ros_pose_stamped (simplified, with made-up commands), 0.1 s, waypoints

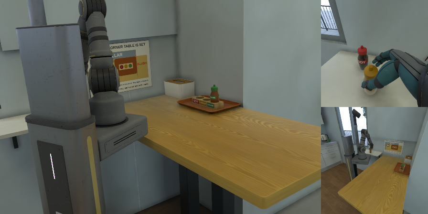R 136 411 99, -54 38 -75, 57 82 0, 56, tips 13 5 104, 18 73 105, 3 73 105. Base. Camera -800 -792 414, 81 52 -26, 53 -85 -6
pose: {position: {x: 0.1355, y: 0.4113, z: 0.0988}, orientation: {x: -0.281, y: -0.892, z: -0.106, w: 0.337}}
gripper: {position: 0.0556}
thumb: {thumb_x: 0.0125, thumb_y: 0.0048, thumb_z: 0.1044}
index: {index_x: 0.0180, index_y: 0.0728, index_z: 0.1052}
middle: {middle_x: 0.0034, middle_y: 0.0730, middle_z: 0.1051}
base: {forward: 0.0000, left: 0.0000, turn_left: 0.000}

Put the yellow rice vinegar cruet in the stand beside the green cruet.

pose: {position: {x: 0.1357, y: 0.4114, z: 0.0989}, orientation: {x: -0.282, y: -0.893, z: -0.104, w: 0.334}}
gripper: {position: 0.0463}
thumb: {thumb_x: 0.0125, thumb_y: 0.0098, thumb_z: 0.1044}
index: {index_x: 0.0180, index_y: 0.0683, index_z: 0.1052}
middle: {middle_x: 0.0034, middle_y: 0.0680, middle_z: 0.1051}
base: {forward: -0.0005, left: -0.0003, turn_left: 0.001}
